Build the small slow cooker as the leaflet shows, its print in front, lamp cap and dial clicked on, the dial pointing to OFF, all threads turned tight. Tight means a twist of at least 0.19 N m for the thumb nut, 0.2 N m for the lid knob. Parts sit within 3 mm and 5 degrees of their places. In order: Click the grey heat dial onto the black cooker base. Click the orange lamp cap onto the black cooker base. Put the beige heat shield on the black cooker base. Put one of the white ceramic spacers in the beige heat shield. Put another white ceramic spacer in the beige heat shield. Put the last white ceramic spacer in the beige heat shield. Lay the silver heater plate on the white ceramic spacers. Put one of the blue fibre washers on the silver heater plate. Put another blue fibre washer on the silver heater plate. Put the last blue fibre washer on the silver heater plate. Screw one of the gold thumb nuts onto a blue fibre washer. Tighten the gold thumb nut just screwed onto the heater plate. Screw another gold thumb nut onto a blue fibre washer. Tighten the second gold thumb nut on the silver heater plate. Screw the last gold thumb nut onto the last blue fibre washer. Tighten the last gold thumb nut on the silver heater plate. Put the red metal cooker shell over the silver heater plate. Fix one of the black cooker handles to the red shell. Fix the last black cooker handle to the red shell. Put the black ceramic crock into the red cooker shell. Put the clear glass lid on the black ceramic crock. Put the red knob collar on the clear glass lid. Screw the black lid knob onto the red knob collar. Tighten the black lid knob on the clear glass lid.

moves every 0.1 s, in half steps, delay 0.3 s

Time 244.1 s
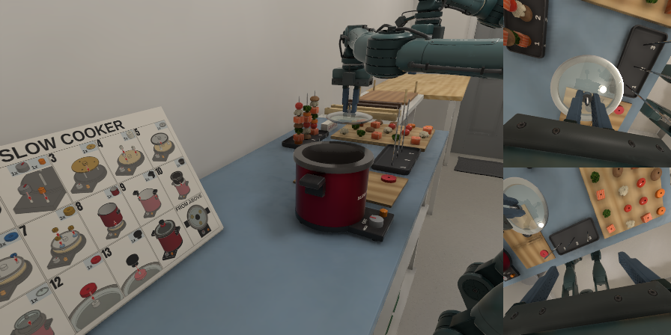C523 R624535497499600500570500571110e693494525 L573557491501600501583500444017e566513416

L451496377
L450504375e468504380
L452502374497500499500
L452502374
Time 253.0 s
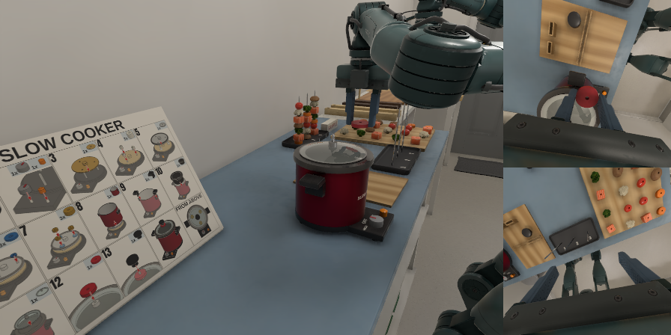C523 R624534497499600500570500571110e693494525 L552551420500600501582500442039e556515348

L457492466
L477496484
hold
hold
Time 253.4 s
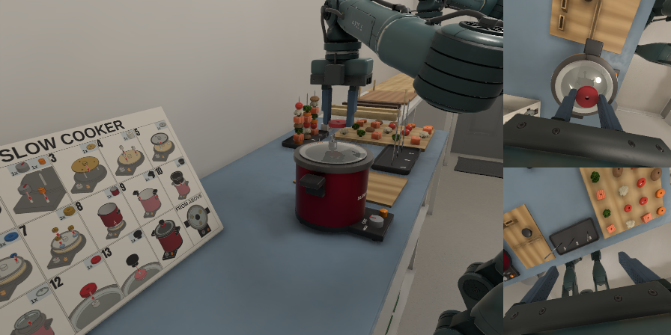C523 R624535497500600500570500571110e693494525 L540548410500600500582500443039e559514340

hold
hold
L500510500
L501518497
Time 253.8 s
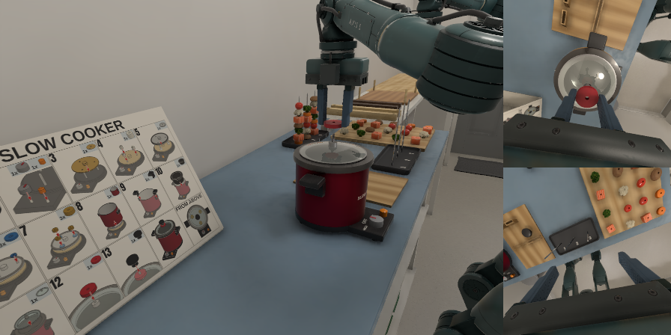C523 R624535497500600500570500571110e693494525 L540548410500600500582500443039e559514340

L501520497
L499518498
L500518500499500503500
L500520500
L500522500500500500500
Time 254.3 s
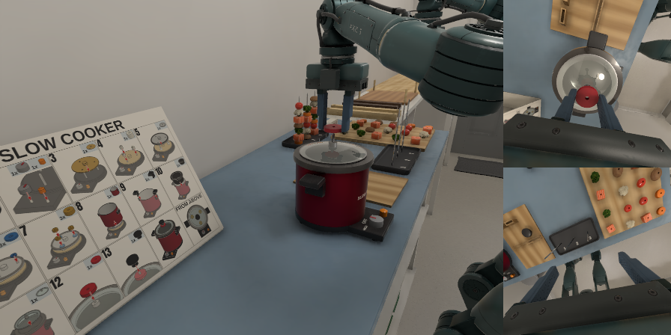C523 R624535497500600500570500571110e693494525 L540551410500600500582500443039e559515339

L500520500
L500514500
hold
hold
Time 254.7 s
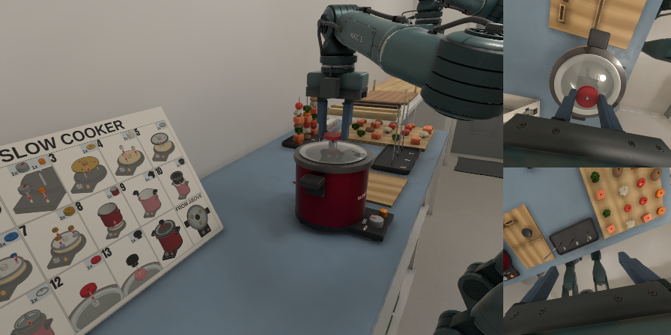C523 R624535497500600500570500571110e693494525 L540556410499600500582501443039e560517338

L500500500500500500510
L500500500500500500508
hold
hold
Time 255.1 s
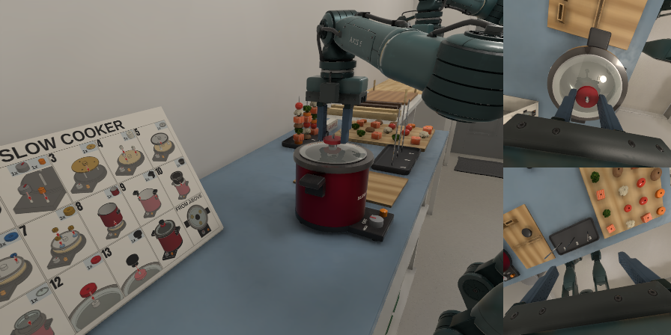C523 R624535497500600500570500571110e693494525 L540557410499600500582501443039e560517338

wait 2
L500482500
L502466506500498500500
L515470533500486500500
L530488564500476500500
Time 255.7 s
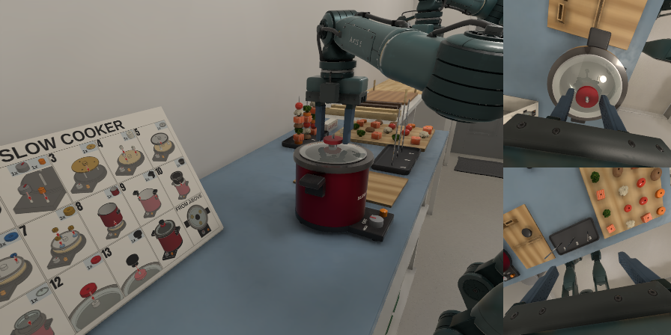C523 R624535497500600500570500571110e693494525 L540557410499600500582501443047e560516338

L538508585500468500500e475494569
L540522591500466500500e477494575
L542526594500464500500
L542528594500464500500
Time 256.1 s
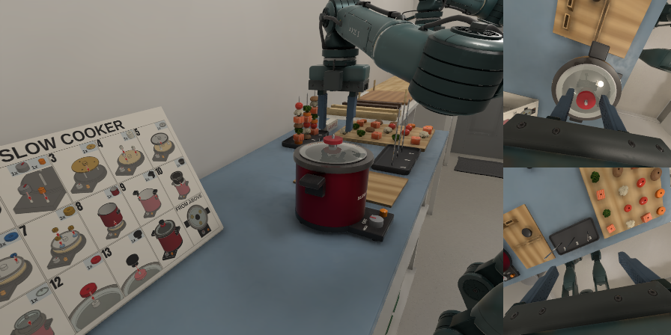C523 R624535497500600500570500571110e693494525 L544552419499600500588501453047e556515348

L543532591500462500500
L542536590501460502500
Re502500499 L541542588501458502500e500510584
L537550583501458502500e505512580
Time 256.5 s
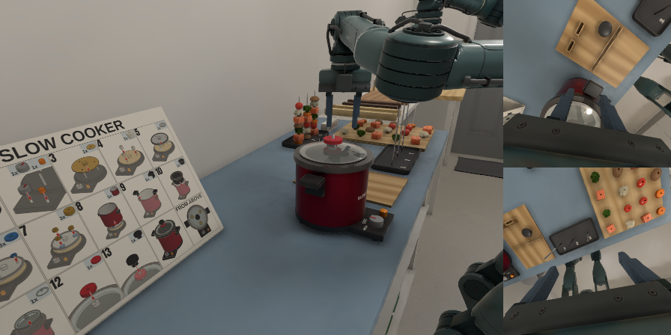C523 R624535497500600500570500571110e693494525 L553558438500600499597500477047e552516367

L532562575501466502500e508520571
L528574565503476501500
L523584550
L516588532
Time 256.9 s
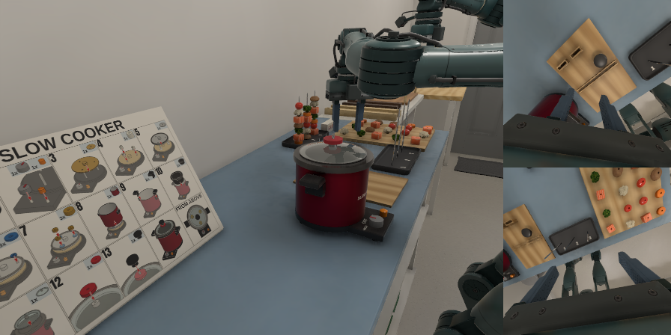C523 R624535497500600500570500571110e693494525 L562567457499600499600501507047e553519384

L506572517500500500500
L502548506
L500524500
hold
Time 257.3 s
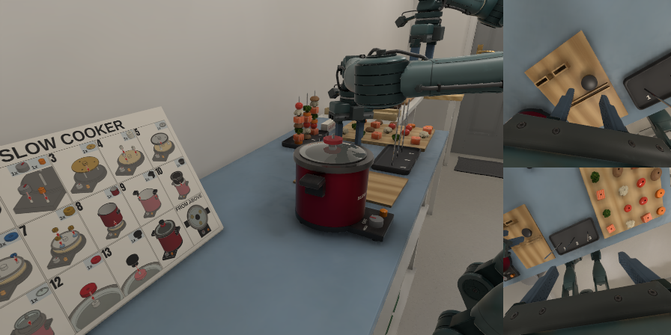C523 R624535497500600500570500571110e693494525 L567585466500600500599500515047e555527392

hold
hold
L500508500
L501516502
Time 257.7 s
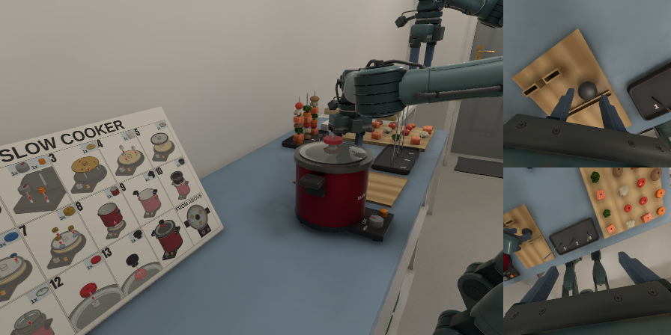C523 R624535497500600500570500571110e693494525 L567590466500600500599500515047e555529392

L501528502
L500530500
L500528500
L500520500
L500510500
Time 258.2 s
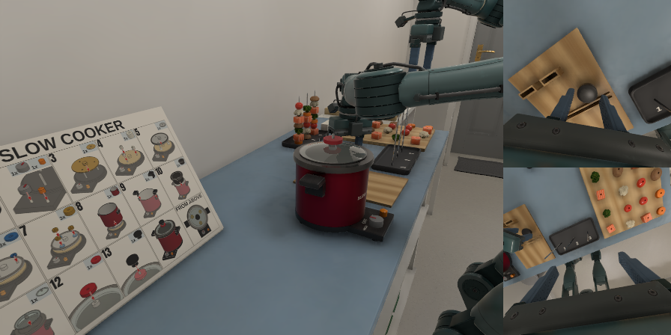C523 R624535497500600500570500571110e693494525 L567594467500600500599500515047e556531392

hold
hold
L500500500500500500460
L500500500500500500460
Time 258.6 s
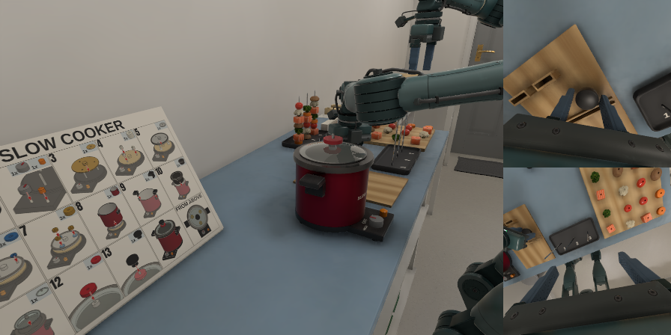C523 R624535497500600500570500571110e693494525 L567597467500600500599500515047e556533393

L500500500500500500460
L500500500500500500461
hold
hold
hold
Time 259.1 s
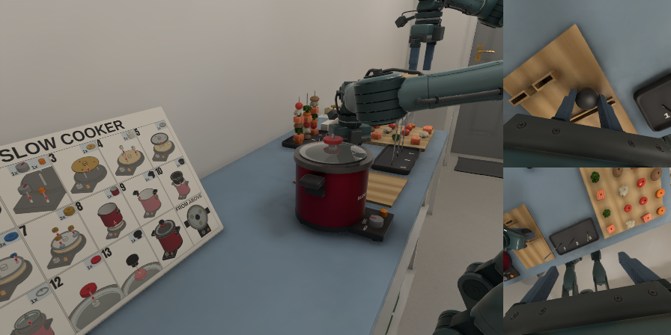C523 R624535497500600500570500571110e693494525 L567597467500600500599500515038e556533392

hold
L500480500
L502458499e495474496
L498428494
L493406485
L487398473
L481400460
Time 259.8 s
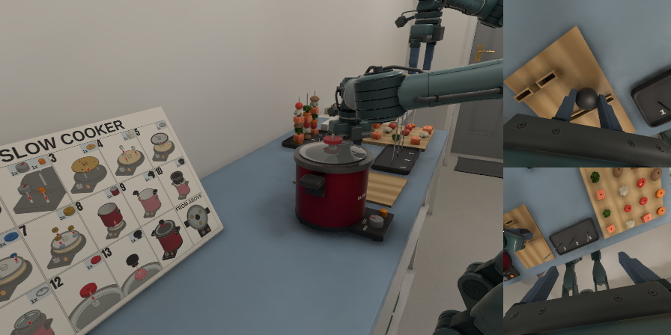C523 R624535497500600500570500571110e693494525 L567591466500600500599500515038e555528392

L477408446
L470418436
L466430426499498498500e494466425
L464438419
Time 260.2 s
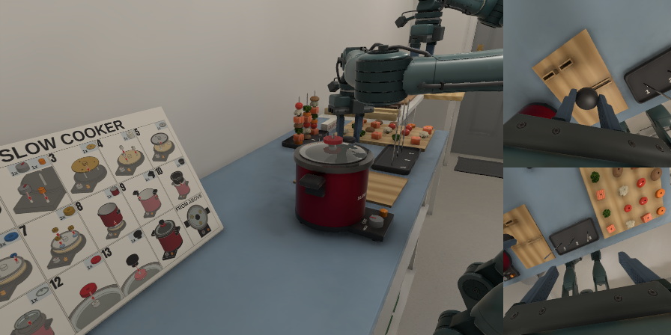C523 R624535497500600500570500571110e693494525 L564570460499600500599501515038e553519383

L459448412499498498500
L458456410
L456462407500498500500
L458468406500498500500
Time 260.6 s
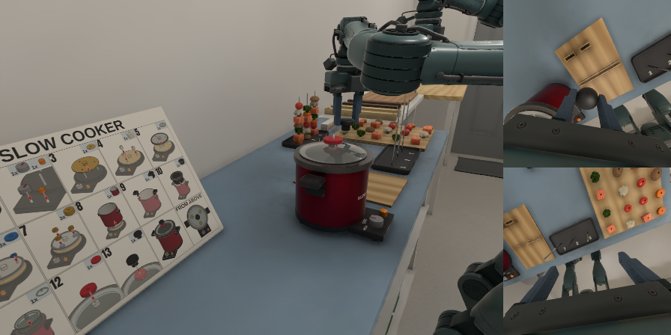C523 R624535497500600500570500571110e693494525 L556556444500600500599500515038e552514367

L455474405
L458480410499498498500
L466486429
L478490452
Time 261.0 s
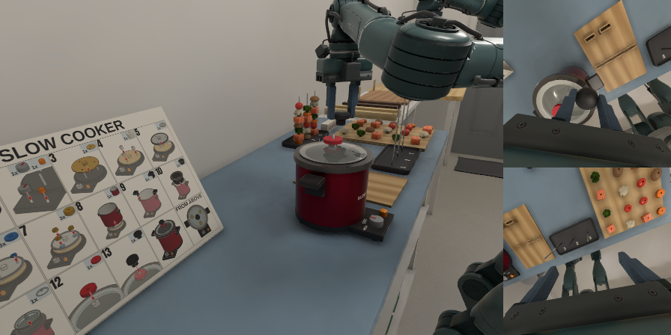C523 R624535497499600500570500571110e693494525 L545547421500600501599500517038e556514349

L490496478
L496498493
hold
hold
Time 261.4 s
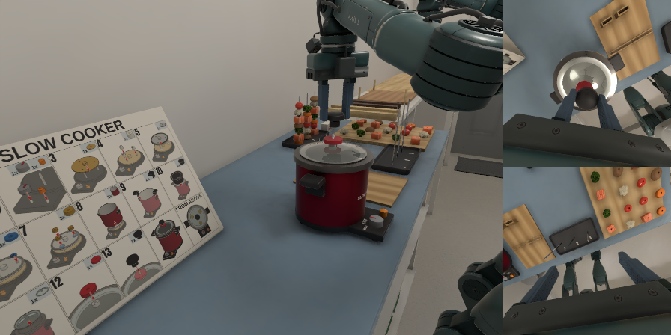C523 R624535497500600500570500571110e693494525 L540545410500600500598500518038e559514341

L501510502501500502500
L501520502
L500522500
L500518500
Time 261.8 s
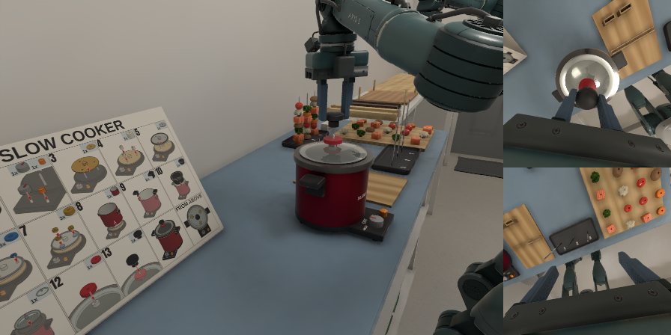C523 R624535497500600500570500571110e693494525 L540545410500600500598500518038e559514341

L500516500
L500516500
L500510500
hold
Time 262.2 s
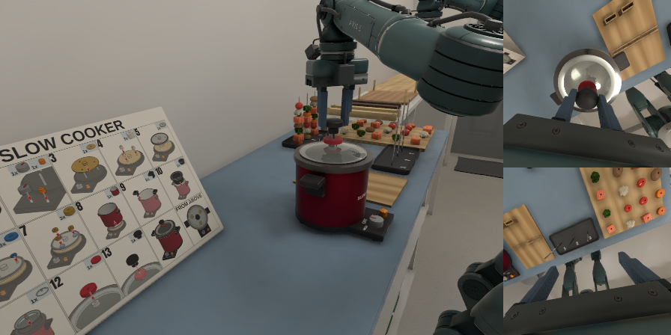C523 R624535497500600500570500571110e693494525 L540549410499600500598501518038e559515340

L500504500500500500500
hold
hold
L500504500499548498500e502492499
L500506500499598498500
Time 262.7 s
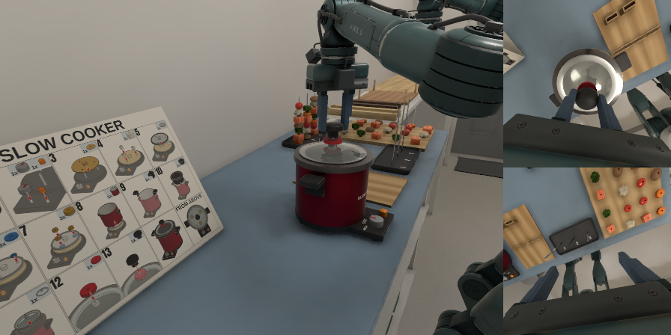C523 R624535497500600500570500571110e693494525 L540551410498600500598501518038e559516339

L500506500499620498500
L500506500499622498500
L500506500499620498500
L500506500497616499500
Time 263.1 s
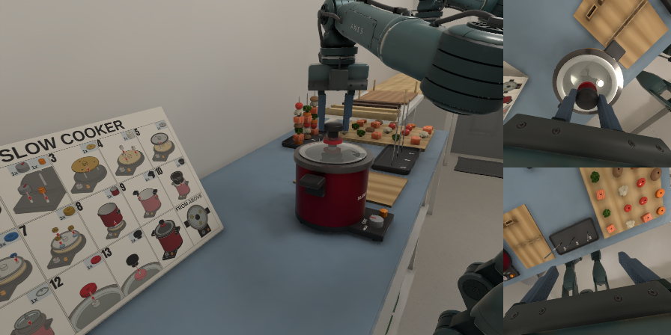C523 R624535497499600500570500571110e693494525 L540551410498600501593502463038e559515339

L498506501497614499500
L498506501497614499500
L500506500497612499500e501494502
L500506500497612499500
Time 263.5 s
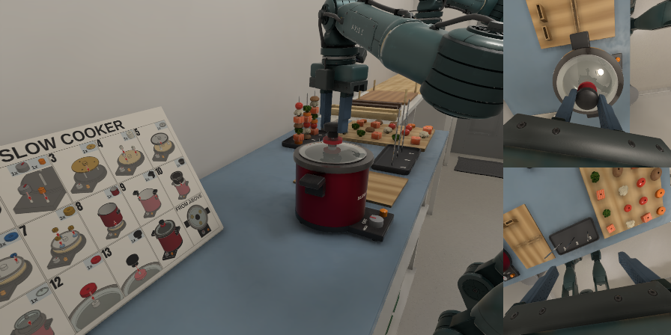C523 R624535497499600500570500571110e693494525 L540551410498600501534502406038e559516339

L498506501497614499500
L499506503496614501500
L499508503496614501500
L499508503497606499500
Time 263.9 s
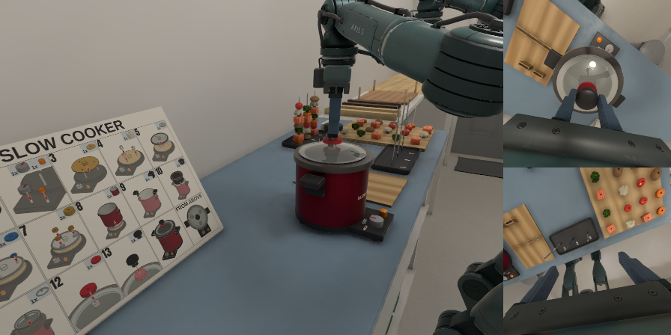C523 R624535497499600500570500571110e693494525 L540551410499600502456501410038e560515339

L499508503498568501500
hold
hold
hold
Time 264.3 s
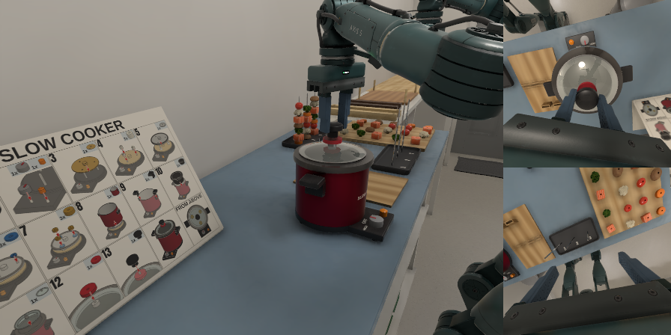C523 R624535497499600500570500571110e693494525 L540551410500600501409500458038e559516339

L499504503498502501510
L499502503498502501509
hold
L500498500499492503500
L502498499499454503500
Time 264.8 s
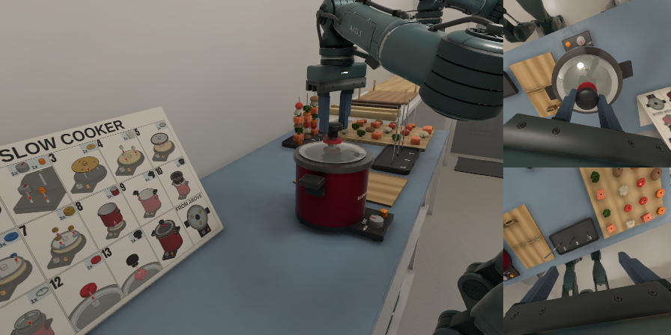C523 R624535497500600500570500571110e693494525 L540551410500600501408500461043e559516340

L500500500501412502500e502494499
L500500500500390500500
L500500500500386500500
L500500500500384500500
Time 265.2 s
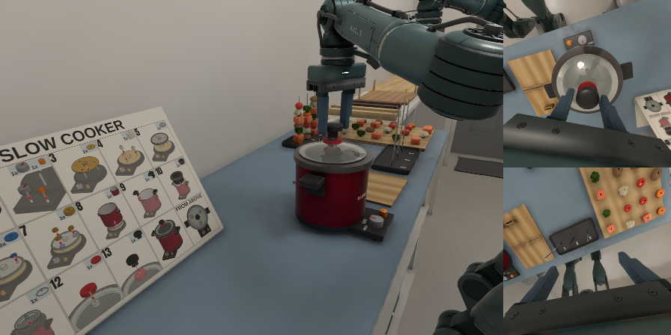C523 R624535497500600500570500571110e693494525 L540551410499600500425499434047e559516339

L500500500501386502500
L500500500501386502500e502494499
L500500500500384500500
L500500500500386500500
